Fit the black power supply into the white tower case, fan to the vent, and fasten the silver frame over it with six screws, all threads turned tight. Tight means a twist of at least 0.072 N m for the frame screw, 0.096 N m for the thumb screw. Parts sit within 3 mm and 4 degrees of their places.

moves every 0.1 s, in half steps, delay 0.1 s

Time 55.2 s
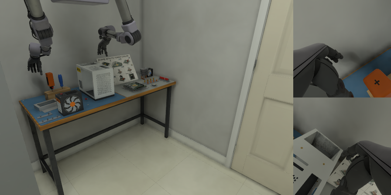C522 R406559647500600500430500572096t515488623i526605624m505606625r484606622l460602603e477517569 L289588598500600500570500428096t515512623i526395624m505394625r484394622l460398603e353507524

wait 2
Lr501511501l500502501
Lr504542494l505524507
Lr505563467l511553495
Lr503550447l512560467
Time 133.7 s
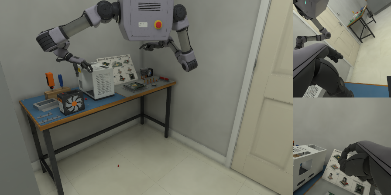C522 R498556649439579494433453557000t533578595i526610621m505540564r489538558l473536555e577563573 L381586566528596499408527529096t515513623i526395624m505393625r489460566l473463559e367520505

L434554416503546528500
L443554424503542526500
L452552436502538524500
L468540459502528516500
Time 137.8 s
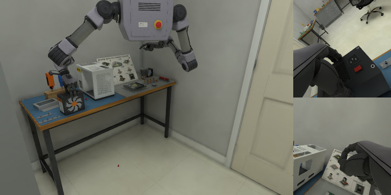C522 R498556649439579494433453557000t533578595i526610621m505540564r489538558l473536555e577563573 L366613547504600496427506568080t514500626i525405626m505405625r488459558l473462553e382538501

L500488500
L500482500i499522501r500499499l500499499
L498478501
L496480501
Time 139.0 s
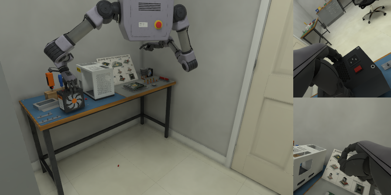C522 R498556649439579494433453557000t533578595i526610621m505540564r489538558l473536555e577563573 L366606549504600496424506565080t514500626i525405626m505406626r488457556l472460551e377532501

L487452537500480500500
L485446543500476500500
L485442545500474500500
L485442545500474500500
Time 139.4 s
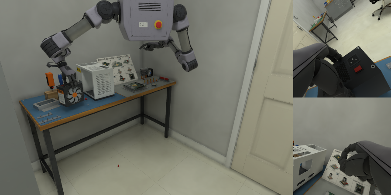C522 R498556649439579494433453557000t533578595i526610621m505540564r489538558l473536555e577563573 L364597557504600497414506551080t514500626i525405626m505406626r488457556l472460551e371526505

L485442545500472500500
L485444543500472500500
L484444541500470500500
L484446541502470499500
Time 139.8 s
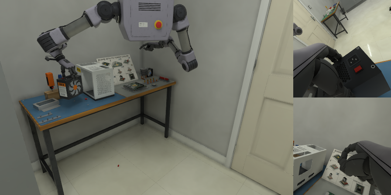C522 R498556649439579494433453557000t533578595i526610621m505540564r489538558l473536555e577563573 L361586567505600497405506530080t514500626i525405626m505406626r488457556l472460551e366520508

L484448541502470499500
L486448541502472499500
L487448543500470500500
L486448541500470500500
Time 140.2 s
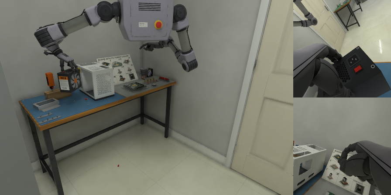C522 R498556649439579494433453557000t533578595i526610621m505540564r489538558l473536555e577563573 L358577576506600499401506509080t514500626i525405626m505406626r488457556l472460551e363514510

L486448541502470499500
L487446543502470499500t505455496i499522501
L487448543500470500500
L489448544500470500500
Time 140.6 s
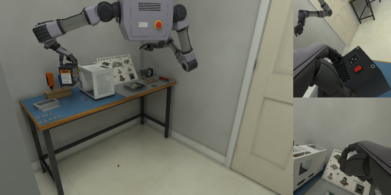C522 R498556649439579494433453557000t533578595i526610621m505540564r489538558l473536555e577563573 L356569583506600500401506490080t515500626i525405626m505406626r488457556l472460551e361510512

L489446544500470500500
L490446546502472501500
L490448546502472501500
L492448550500470500500
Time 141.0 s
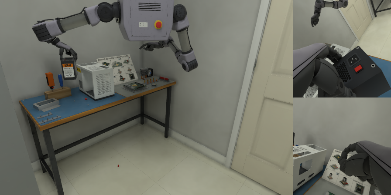C522 R498556649439579494433453557000t533578595i526610621m505540564r489538558l473536555e577563573 L354558593505600502406505467080t516501626i525405626m505406626r488457556l472460551e360508514

L494450549500470500500
L495450553500472500500t502454496i499522501
L495450551502472501500
L497454552502472501500
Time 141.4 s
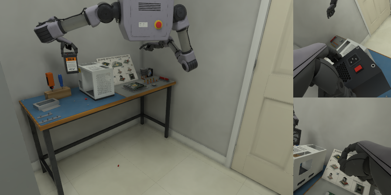C522 R498556649439579494433453557000t533578595i526610621m505540564r489538558l473536555e577564573 L353550604504600503415505448080t515500626i525405626m505406626r488457556l472460551e360511519

L499456552500470500500
L504460553500470500500i499522501
L504464553502470501500i499522501
L503468549502470501500t502455496i499522501
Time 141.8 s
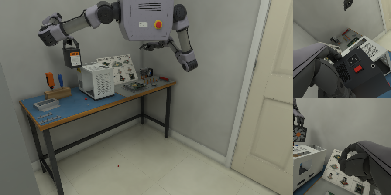C522 R498556649439579494433453557000t533578595i526610621m505540564r489538558l473536555e577563573 L354544613504600504426505433080t515501626i525406626m505406626r488457556l472460551e361516525

L505470548502468499500i499522501
L506474546500468500500i499522501
L510478545500466500500i499522500
L509482541502466499500i499522500m499526496
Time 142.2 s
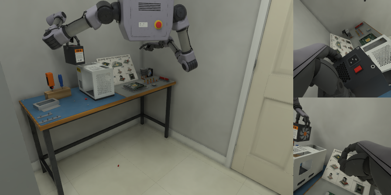C522 R498556649439579494433453557000t533578595i526610621m505540564r489538558l473536555e577564573 L355540623503600504444505418080t514501625i525406626m505406626r488457556l472460551e364522531

L508484539502466501500t504455496i499521501
L510486537501466502500i499521501
L512488536500464500500i499521501
L511490534500464500500i499522501
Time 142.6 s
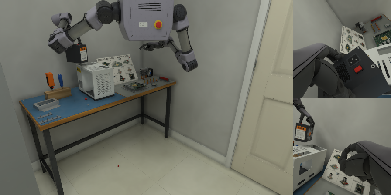C522 R498556649439579494433453557000t533578595i526610621m505540564r489538558l473536555e577564573 L357539631502600505466505406080t514500626i525406626m505406626r488457556l472460551e368528537

L513492532500466500500i499522501
L515492531500466500500i499522501
L515494531500466500500i499521501
L514494529500464500500i499522501
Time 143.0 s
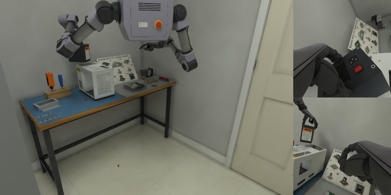C522 R498556649439579494433453557000t533578595i526610621m505540564r489538558l473536555e577564573 L361540638501600505494505400080t514501626i525406626m505406626r488457556l472460551e375537546

L514496527501464502500i499522501
L514496527501464502500i499522500m499526496
L515496527500466500500i499522500m499526496
L515496527500466500500i499521501m499526497
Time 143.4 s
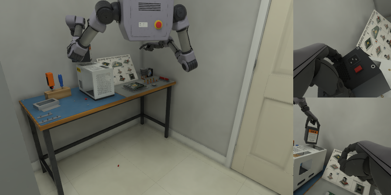C522 R498556649439579494433453557000t533578595i526610621m505540564r489538558l473536555e577564573 L364541643500600505520505402080t514501626i525406626m505406626r488457556l472460551e387545557

L515498527501464502500i499521501m499526497
L516498529501464502500i499521501m499526496
L518500528501466504500i499522501m499526496
L518500528501466504500i499522501m499526496
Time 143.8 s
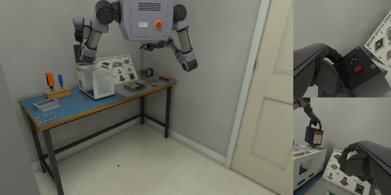C522 R498556649439579494433453557000t533578595i526610621m505540564r489538558l473536555e577564573 L367543648497600506544506410080t514501626i525406626m505406626r488457556l472460551e402550569

L517498526502466506500i500522501m499526496
L514496523500470506500t503455496i500522501m499526496
L512498522500476506500i500522501m499526496
L509496518502480506500i500522501m499526496
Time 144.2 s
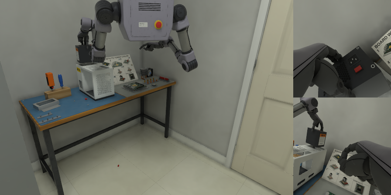C522 R498556649439579494433453557000t533578595i526610621m505540564r489538558l473536555e577564573 L370544652494600505559508420080t514501626i525406626m505406626r488457556l472460551e416551578

L508494514502484506500i500522501m499526496
L505494509502490506500i500522501m499526496
L502492508i500522501m499526496
L499492502499498502500i500522501m499526496
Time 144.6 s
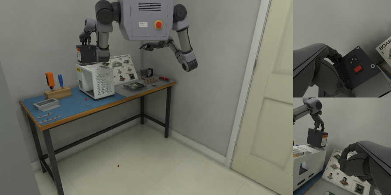C522 R498556649439579494433453557000t533578595i526610621m505540564r489538558l473536555e577563573 L371545655490599505565511425080t514501626i525406626m505406626r488457556l472460551e422551580

Li500522501m499526496
Li500522501m499526496
Li500522501m499526496
Li500522501m499526496
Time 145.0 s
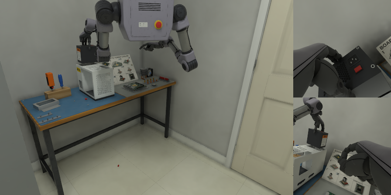C522 R498556649439579494433453557000t533578595i526610621m505540564r489538558l473536555e577563573 L371545654490599505566510425080t514501626i525406627m505406626r488457556l472460551e422551581

Li500522501m499526496
L499490502i500522501m499526496
L497488503i500522500m499526496
Li500522500m499526496
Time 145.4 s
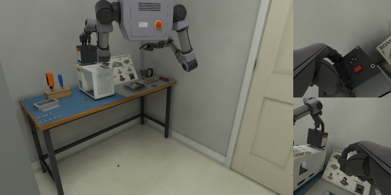C522 R498556649439579494433453557000t533578595i526610621m505540564r489538558l473536555e577563573 L371545655490599505566510425080t514501626i525406626m505406626r488457556l472460551e422551581

Li500521501m499526496
Li500521501m499526496
Li500521501m499526496
L499494502i500522501m499526496
L499502502501500502500i500522501m499526496
L499508502501500504500i500522501m499526496
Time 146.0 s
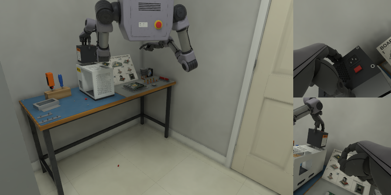C522 R498556649439579494433453557000t533578595i526610621m505540564r489538558l473536555e577563573 L371545655490599505566510425080t514501626i525406626m505406626r488457556l472460551e422551581

L499510502i500522501m499526496
L499506504i500521501m499526496
L499502502501498502500i500521501m499526496
L499500502i500522501m499526496
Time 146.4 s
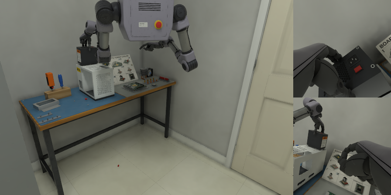C522 R498556649439579494433453557000t533578595i526610621m505540564r489538558l473536555e577563573 L371549655488599505566512426080t514501626i525406626m505406626r488457556l472460551e423552579

L498500501i500522501m499526496
Li500522501m499526496
L499492502i500522501m499526496
L502490501i500521501m499526496
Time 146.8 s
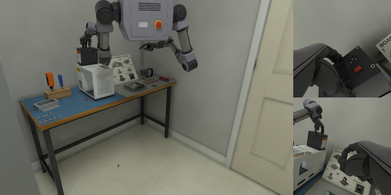C522 R498556649439579494433453557000t533578595i526610621m505540564r489538558l473536555e577563573 L371550655488599505566512426080t514501626i525406627m505406626r488457556l472460551e424553578

L507492502i500522500m499526496
Li500522500m499526496
L501494502i500521501m499526496
L497494503499500498500i500521501m499526496
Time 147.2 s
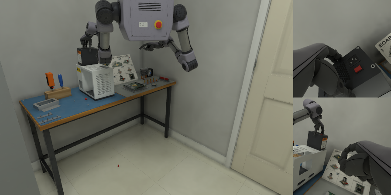C522 R498556649439579494433453557000t533578595i526610621m505540564r489538558l473536555e577563573 L372550655488599505566512426080t514501625i525406626m505406626r488457556l472460551e425553578

L494498502499500496500i500521501m499526496
L494498502i500522501m499526496
L494498502499500498500i500522501m499526496
L495496503499500498500i500522501m499526496
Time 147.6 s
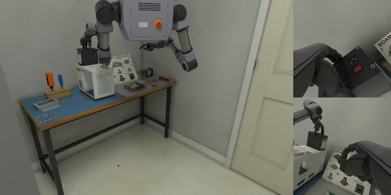C522 R498556649439579494433453557000t533578595i526610621m505540564r489538558l473536555e577563573 L371552655490599504566510426080t514501626i525406626m505406626r488457556l472460551e423553578

Li500522501m499526496
Li500522501m499526496
Li500522501m499526496
Li500522500m499526496
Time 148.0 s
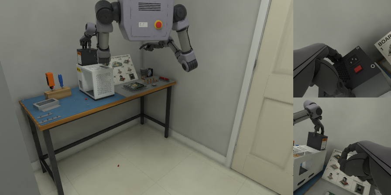C522 R498556649439579494433453557000t533578595i526610621m505540564r489538558l473536555e577563573 L371552655491599504566509426080t514501626i525406626m505406626r488457556l472460551e423553578

L496496501499500498500i500522500m499526496
L492504502499502496500i500521501m499526496
L490516503498502494500i500521501m499526496
L492526502499500496500i500521501m499526496
L496532501t503456496i500522501m499526496
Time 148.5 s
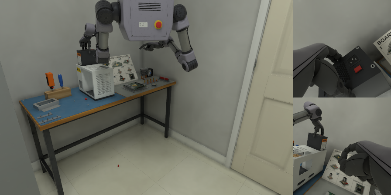C522 R498556649439579494433453557000t533578595i526610621m505540564r489538558l473536555e577563573 L370557655494600503566506425080t514501626i525406626m505406626r488457556l472460551e421554576

L499534502i500522501m499526496
L499536502i500522501m499526496
L499536502i500522501m499526496
L498536501500500500500i500521500m499526496
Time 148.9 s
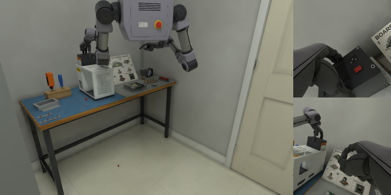C522 R498556649439579494433453557000t533578595i526610621m505540564r489538558l473536555e577563573 L370565656494600503566506425080t514501625i525406626m505406626r488457556l472460551e422556573

L498536501i500521500m499526496
L496532501i500521501m499526496
L497530503i500521501m499526496
L497520503i500521501m499526496
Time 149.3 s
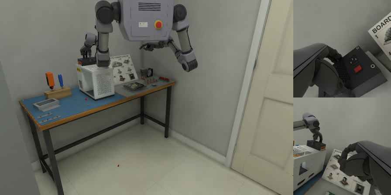C522 R498556649439579494433453557000t533578595i526610621m505540564r489538558l473536555e577563573 L370574655494600503566506425080t514501625i525406626m505406626r488457556l472460551e423558570

L499512502i500521501m498526496
L498504501i501521501m498526496
Li501521501m498526496
Li501521501m498526496
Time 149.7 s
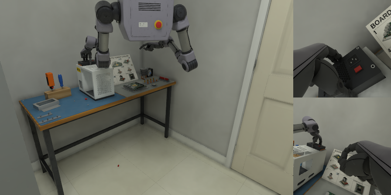C522 R498556649439579494433453557000t533578595i526610621m505540564r489538558l473536555e577563573 L369578655494600503566506425080t514501625i525406626m505406626r488457556l472460551e424559568

Li501521501m498526496
Li501521501m498526496
L499500502t501477501i501511501m499513499
Lt500499500i500500501m500501500
Lt500501500i500499500m500499500
hold
Lt500498501i500499500m500498500
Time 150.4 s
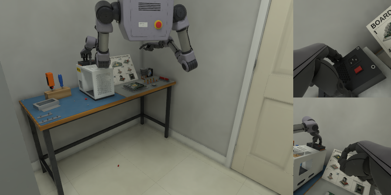C522 R498556649439579494433453557000t533578595i526610621m505540564r489538558l473536555e577563573 L369578656494600503566507425086t514506624i525405627m505405626r488457556l472460551e424559568

Lt500498501i500498500m500498500
Lt501500500i500495499m500494500r500500501
Lt501502500i501493499m500490500r500502505l500501504
Lt502503499i501493498m500491499r500501505l501502505
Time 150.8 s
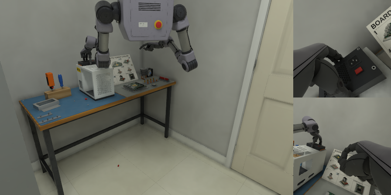C522 R498556649439579494433453557000t533578595i526610621m505540564r489538558l473536555e577563573 L369578656494600503566507425092t514508624i525401626m505401626r488457556l472460551e424559569

Lt502504499r500501505l500502506
Lt501503499i500497499r500501505l500501505
Lr500501505
Lt499500500
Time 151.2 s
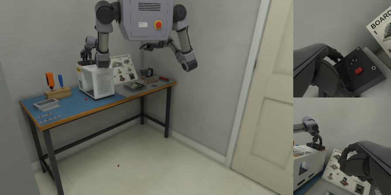C522 R498556649439579494433453557000t533578595i526610621m505540564r489538558l473536555e577563573 L369578656494600503566506425096t516512623i526395624m505394625r489460564l473462559e424559569

hold
hold
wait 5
L502500499
hold
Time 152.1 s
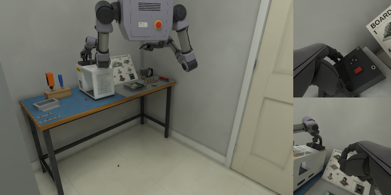C522 R498556649439579494433453557000t533578595i526610621m505540564r489538558l473536555e577563573 L369578656494600503566506425096t515512623i526394624m505394625r489460566l473462559e424559569

L501502498
hold
L500500500
L501496502
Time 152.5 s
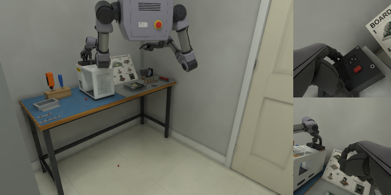C522 R498556649439579494433453557000t533578595i526610621m505540564r489538558l473536555e577563573 L370578655494600503566506425096t515512623i526394624m505394625r489460566l473462559e424559568

L500486500
L499474498499500498500
L495460497499496496500
L491452496500492494500
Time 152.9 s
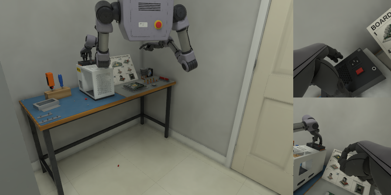C522 R498556649439579494433453557000t533578595i526610621m505540564r489538558l473536555e577563573 L369574655495600502567505426096t515512623i526394624m505394625r489460566l473462559e423558570

L477454490503482489500
L461458477504472482500
L438460463503460474500
L422456455504452468500
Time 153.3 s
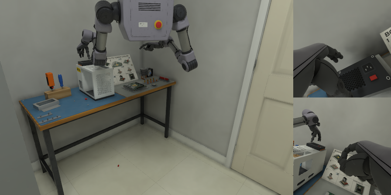C522 R498556649439579494433453557000t533578595i526610621m505540564r489538558l473536555e577563573 L360564650509599506583496444096t515512623i526394624m505394625r489460566l473462559e413555570

L411456447505446464500
L411458447505446464500
L413462446505446464500
L413462446505446465500
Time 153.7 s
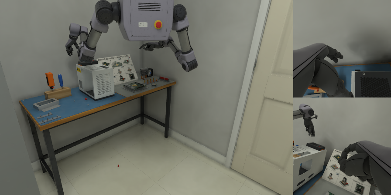C522 R498556649439579494433453557000t533578595i526610621m505540564r489538558l473536555e577563573 L343555639530594518594474478096t515512623i526394624m505394625r489460566l473462559e392545564

L415466444505446465500
L415466446505446464500
L415468446505446464500
L415468446505444465500
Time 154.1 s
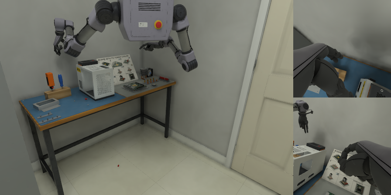C522 R498556649439579494433453557000t533578595i526610621m505540564r489538558l473536555e577563573 L328549630542584533588453508096t515512623i526394624m505394625r489460566l473462559e375533556

L415470444505444465500
L414472442505446464500
L414474442505446464500
L414476442505446465500
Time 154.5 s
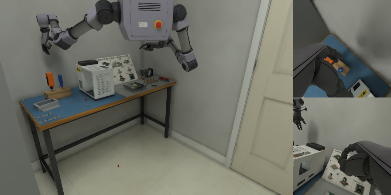C522 R498556649439579494433453557000t533578595i526610621m505540564r489538558l473536555e577563573 L309542617545569557559430539096t515512623i526394624m505394625r489460566l473462559e365520551

L422480446504450470500
L432486454503456472500
L455496471501468479500
L477504485501480487500
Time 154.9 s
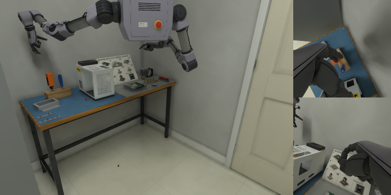C522 R498556649439579494433453557000t533578595i526610621m505540564r489538558l473536555e577563573 L297539609539560570535420549096t515512623i526394624m505394625r489460566l473462559e362507555

L492506494500488494500
L495504495
hold
L498502501500498500500
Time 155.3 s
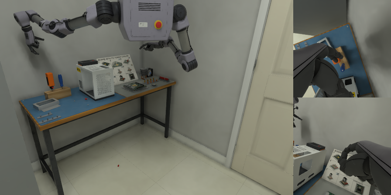C522 R498556649439579494433453557000t533578595i526610621m505540564r489538558l473536555e577563573 L295539608537559572529419551096t515512623i526394624m505394625r489460566l473462559e361506556

hold
hold
hold
L502502493494500508500
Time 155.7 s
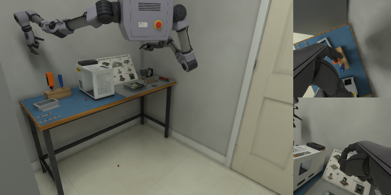C522 R498556649439579494433453557000t533578595i526610621m505540564r489538558l473536555e577563573 L295540608536559572529419551096t515512623i526394624m505394625r489460566l473462559e361506556

L506508484490498515500
L515524469484498525500
L524542456478500533500
L531560446473506538500
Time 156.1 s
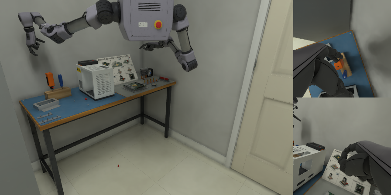C522 R498556649439579494433453557000t533578595i526610621m505540564r489538558l473536555e577563573 L298546601522575563543435562096t515512623i526394624m505394625r489460566l473462559e361516540

L532572442470512543500
L534580439468518544500
L535586437468524544500
L535586437470530541500
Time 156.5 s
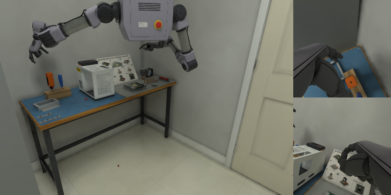C522 R498556649439579494433453557000t533578595i526610621m505540564r489538558l473536555e577563573 L304563588503591542568467565096t515512623i526394624m505394625r489460566l473462559e362515514

L535588437469536539500
L534586439472542534500
L534588439473546530500
L529586438473550524500
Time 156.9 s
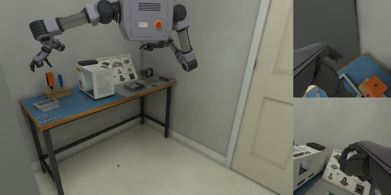C522 R498556649439579494433453557000t533578595i526610621m505540564r489538558l473536555e577563573 L311581575490597524590498545096t515512623i526394624m505394625r489460566l473462559e363505502

L529586438474552519500
L529588437475556515500
L527588437478556510500
L525586439480556503500
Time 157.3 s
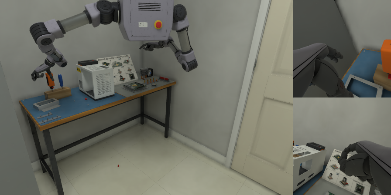C522 R498556649439579494433453557000t533578595i526610621m505540564r489538558l473536555e577563573 L316597563488598513599511510096t515512623i526394624m505394625r489460566l473462559e370513491

L525584439481558497500
L522578442481556493500
L518568450485550490500
L514550465489538490500
